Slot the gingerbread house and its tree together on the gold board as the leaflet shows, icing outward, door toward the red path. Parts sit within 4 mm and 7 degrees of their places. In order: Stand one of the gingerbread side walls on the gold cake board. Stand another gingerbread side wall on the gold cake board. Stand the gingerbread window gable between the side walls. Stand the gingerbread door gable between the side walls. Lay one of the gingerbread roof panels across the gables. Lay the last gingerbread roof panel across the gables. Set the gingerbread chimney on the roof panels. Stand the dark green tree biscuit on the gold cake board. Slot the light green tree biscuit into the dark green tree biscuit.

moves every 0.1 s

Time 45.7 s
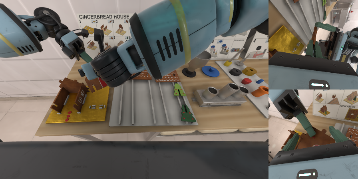C554 R462565327449554567581506558106e559502292 L461564326569559458539421453005e384531282 E500554

R516490487499503501500e512488494 L498499500
R522491488496506501500e514488493 L494498501502501501500
R529499498492513503500e517495497 L482494503507504502500
R536509509488520505500e517503501 L469491504512508503500
R542515517486525506500e519507503 L456490502517511505500
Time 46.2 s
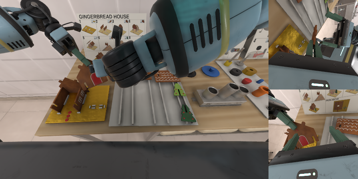C554 R476564326461561569592518536106e567499291 L451561327564566461537429440005e382529281 E500554

R547518519484528506500e521508503 L450490497521513506500
R549519518483530507500e522510503 L451491489523515507500
R549519517483530507500e523511503 L457495482523515507500
R549519517482530507500e524512502 L464500475523515507500
R548519517482530507500e524512501 L470504468523515507500
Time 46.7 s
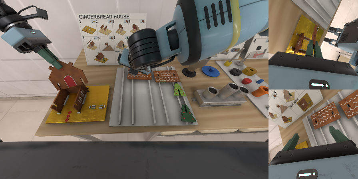C554 R503574335489579561592532476106e580504292 L428559318546586480524466409005e369526265 E500554

R548519515483530507500e525515501 L477509460523515507500
R547518515483529507500e523514500 L484510456522514506500
R547518515483530507500 L491510459518512505500
R547518515483530507503 L496509467512508504500
R546518515483530507500 L498506480506505502500
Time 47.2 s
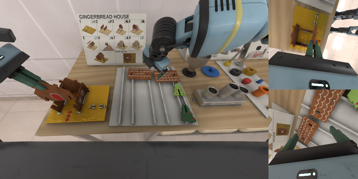C554 R528584343504594534558526423109e592513292 L422564298535594502506500400005e357533240 E500554

R546518515483529507500 L499502492502502501500
R545517514483529507500 L500501499
R542517513484528507500 L501500500500500500500
R535514511486524506500e508514500 L500500500
R528510509489519505500e504510501
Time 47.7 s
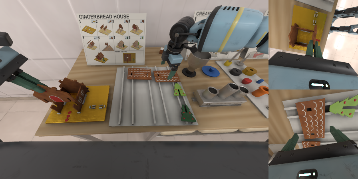C554 R549593349501600504510504401109e600523292 L422564297535594503505501400005e357534238 E500554

R516505506494511502500
R508503502497505501500 L500500500
R502501501
hold
hold
hold
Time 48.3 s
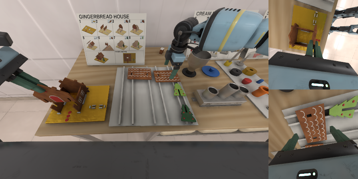C554 R553594350500600500503500400109e601524292 L422564297535594502505501400005e357534238 E500554

R499508499 L501504500
R498517499501500499500 L501509500
R499522499 L501515500
R499520500 L500518500
R499517500 L500520500
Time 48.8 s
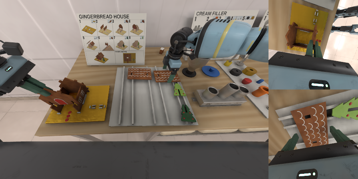C554 R552603350501600500503500400109e600528293 L422571297535594502505501400005e356535237 E500554

R500513500500500500496 L500519500
L500518500
R500502500500500500460 L500516500
R500500500500500500460 L500515500
R500500500500500500490 L500515500
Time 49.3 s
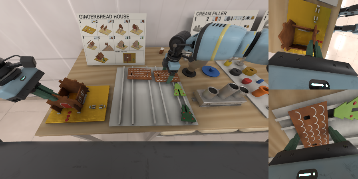C554 R552605350501600500503500400097e600530293 L422580298535594502505501400005e356537236 E500554

R500500500500500500490 L500512500
R500500500500500500490 L500508500
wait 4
L500501500500500500500
hold
hold
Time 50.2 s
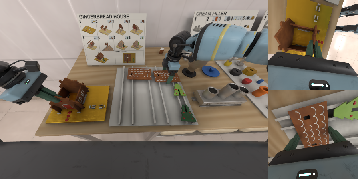C554 R552605350501600500503500400097e600530293 L422583298535594503505501400005e356538236 E500554

L501501500500500500523
hold
L500501500
hold
L498496500
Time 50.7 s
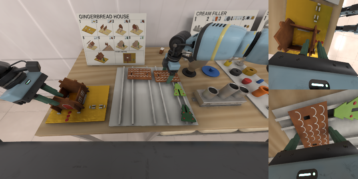C554 R552605350501600500503500400097e600530293 L422583298535594503505501400028e356538236 E500554

L496489500
L495482500
L494476501
L502478506500500501500
Re500500501 L517486513e507486525
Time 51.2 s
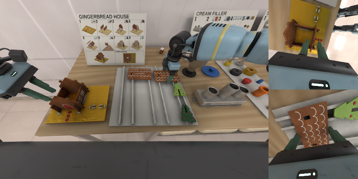C554 R552605350501600500503500400097e600530293 L421574299535594503505501400028e356537237 E500554

L532495521499501502500
L541499527500501503500
L547503529500501503500
L548503530500501502500e529484552
L548505530500501502514e534486551
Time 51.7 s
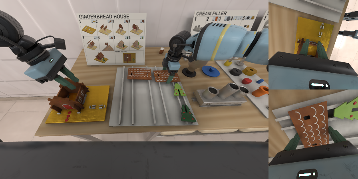C554 R552605350501600500503500400097e600530293 L442573312530595501503500400028e367527262 E500554

L548506530500501503500e537489548
L548508530501501503519e541491545
L548510530501501502500e545493542
L549511531500502502516
L548512531500501502500
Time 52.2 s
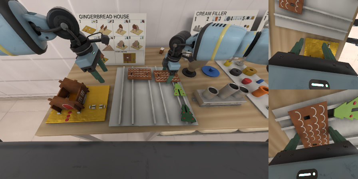C554 R552605350501600500503500400097e600530293 L468578328525597500500500400071e390523286 E500554

L548514531501501503517
L548515531501501503500
L548517530501501502516
L548518530501501502500
L546519530500501502508
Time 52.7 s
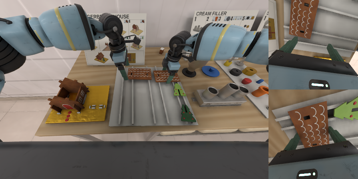C554 R552605350501600500503500400097e600530293 L494586344521598499498500400102e420528300 E500554

L544519528500501502500
L535516523501501502500
L523511516
L512507509
L504503504501500500500
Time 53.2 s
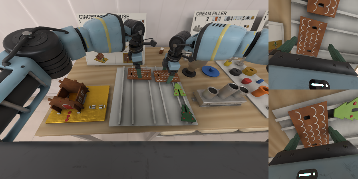C554 R552605350501600500503500400097e600530293 L510593354518598499497499400110e444535302 E500554

hold
hold
hold
L499508503
L498517506500501500500
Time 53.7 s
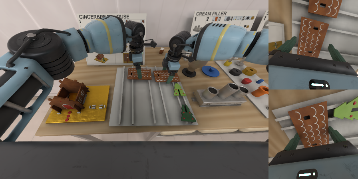C554 R552605350501600500503500400097e600530293 L510596355518598499497500400110e445535302 E500554

L498522505
L499521503
L500517501
L500511500
hold
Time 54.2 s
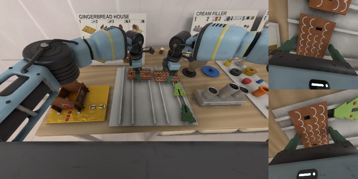C554 R552605350501600500503500400097e600530293 L510604356517598499496500400110e446541302 E500554

hold
hold
L500500500500500500483
hold
hold
hold
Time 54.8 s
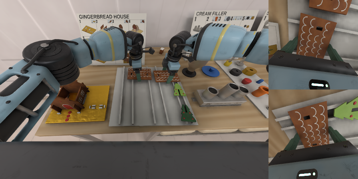C554 R552605350501600500503500400097e600530293 L510605356517598499496500400098e446541302 E500554

hold
hold
L500500500500500500490
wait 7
L500495500
L499488500
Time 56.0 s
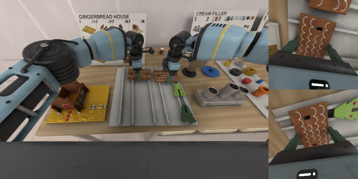C554 R552605350501600500503500400097e600530293 L510605356517598499496500400097e446541302 E500554

L497476498499498500500e493484499
L492467493498496499500e483477499
L482459485497492497500
L473458477496488495500
L464458471494485494500
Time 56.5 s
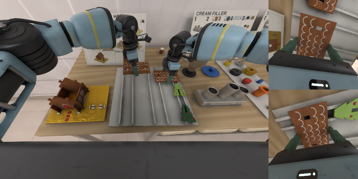C554 R552605350501600500503500400097e600530293 L503586350522598498507497400097e432529302 E500554

L460458468493483493500
L459461469492482493500
L459465470492481493500
L459470471492481493500e447487473
L459474473492482493500
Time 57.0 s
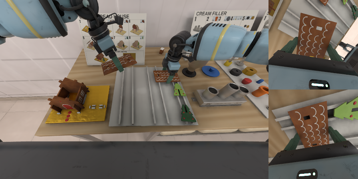C554 R552605350501600500503500400097e600530293 L481567334535593496538482409097e400520291 E500554

L459478475492482493500
L458482476493481493500
L459487478493481493500
L459491480492482493500
L459496482492482493500
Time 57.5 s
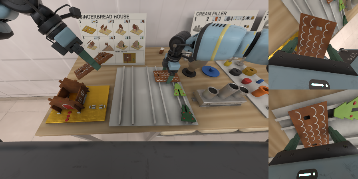C554 R552605350501600500503500400097e600530293 L459558322549587498562464430097e376522272 E500554

L458500483493482493500
L459504485493482493500e470513456
L459508486493481493500
L459513488493481494500
L458517490493482494500
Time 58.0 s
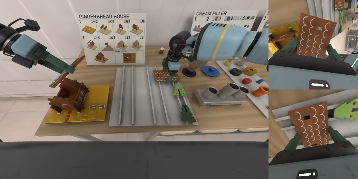C554 R552605350501600500503500400097e600530293 L437561314559581507576448461097e360531249 E500554

L459521491493482493500
L459525492493482493500
L459529494493482494500
L461531496494483494500
L469527497495486495500
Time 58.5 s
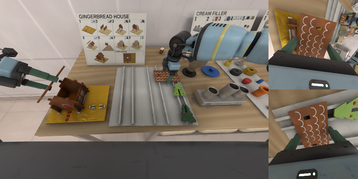C554 R552605350501600500503500400097e600530293 L415575310565574517576435493097e355540228 E500554

L478520498497490497500
L488511500498495499500
L496505500
L500501500500500500500
hold
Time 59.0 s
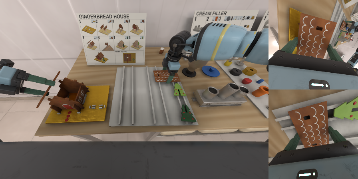C554 R552605350501600500503500400097e600530293 L408581310565573521574433503097e354542223 E500554

hold
R502500499 L501500500
R504500499 L503500501 B500501502
R508500498500501500500 L506500502500501500500 B501503504
R510500496500502500500 L509499503 B501504507
R514500495500502500500 L512500504500502499500 B501505509
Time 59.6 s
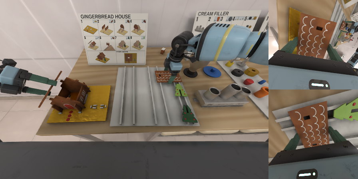C554 R555605349501600500502500400097e603529292 L411581310565573521574433502097e354542225 E500554

R518500494500502500500 L515500505500503499500 B502507511
R521500493500502500500 L517500505500503500500 B503508512
R523500492500503500500 L519500506500503500500 B503509514
R526500490500503500500 L522500507500503500500 B503510516
R529500488500504500500e522498484 L525499506500503500500 B503511518
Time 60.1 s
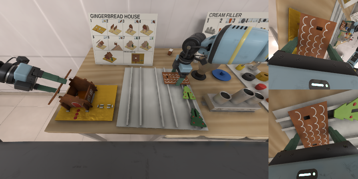C554 R567605345501600500497501400097e612529286 L421581314567573517574433498097e355540233 E500554

R531500487500504500500e522497482 L526500506500503500500e503494521 B503512519
R533500486500504500500e523498480 L528500507500504500500e504492523 B503513520
R534500485500504500500 L530500507500505500500 B504514522
R535501483500505500500 L532500506500505500500 B504514523
R536500483500505500500 L532499506500504500500 B504514523
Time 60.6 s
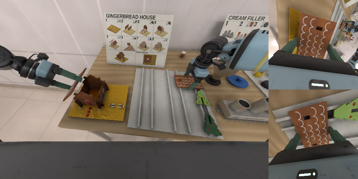C554 R584605337501600501489501401097e625529274 L436581317568573511574433492097e359537246 E500554

R537501481500505500500 L533499505500504500500 B504515523
R538500480500505500500 L534500505500505500500 B504515524
R537501480500505500500 L534501504500505500500 B504516525
R536501479500505500500 L534500504501505499500e514491527 B504516525
R535501478500505500500e517504469 L534499503501505499500e516492526 B504515524
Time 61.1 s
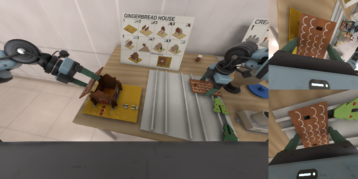C554 R604605326501600500480500402097e637532258 L455581319569573505572433486097e365534260 E500554

R534501478500504500500 L533499503500504500500 B504514523
R534501479500504500500 L533500502500504500500 B504514522
R532501479500504500500 L531500501500504500500 B504514522
R530501480500504500500 L529500500500504500500 B504513521
R527501481500504500500 L527500500500504500500 B503512520
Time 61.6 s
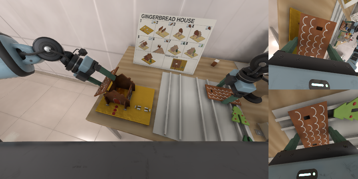C554 R621605314501600500472500404097e644536242 L472581320569573500571433480097e374532273 E500554

R525501481500504500500 L526500500500504500500 B503511518
R523501482500504500500 L524499499500503500500 B503510516
R521501484500503500500 L521499499500503500500 B503510515
R518501486500503500500 L518500500e514494512 B502509513
R514501489 L515500500500502500500e512496510 B502507511
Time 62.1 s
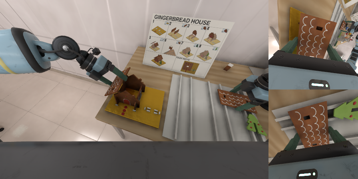C554 R633605305501600500466500406097e647540230 L484581320569573496570433476097e383531281 E500554

R512501490500502500500 L513499499500502500500e508498507 B502505509
R510501493 L511500499 B501504507
R507501495 L507500500500501500500 B501503505
R504501497 L503500499
hold
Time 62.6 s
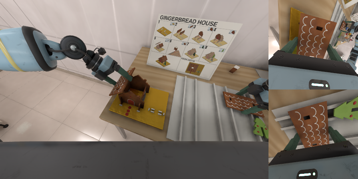C554 R637605301501600500464500407097e647542226 L489581320568573494569433474097e386530284 E500554

L501500500
hold
hold
hold
R500500500 L503501499
L506503498500500499500
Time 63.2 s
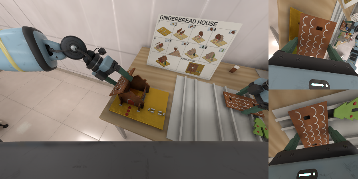C554 R637605301501600500465500407097e647542225 L489581320569573494569433474097e386530284 E500554

L508505498
L507506498
L506506498500501500500
L505506498
L504505498
